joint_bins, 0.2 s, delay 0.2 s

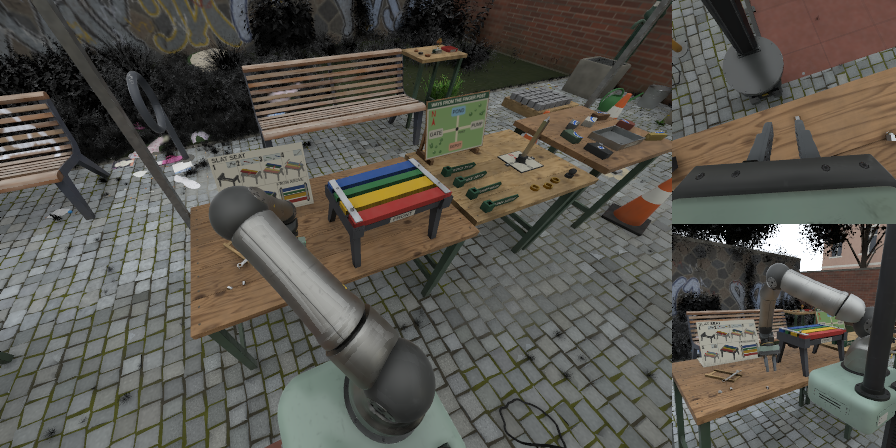R joints -32 63 -35 93 43 69 170, 484 93 98, -47 11 -88, 24 97 -1, 29. Torso joints 572. Camera 6 121 862, 62 -25 -75, -37 -93 0

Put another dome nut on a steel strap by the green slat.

130 136 132 121 130 129 130 68 128
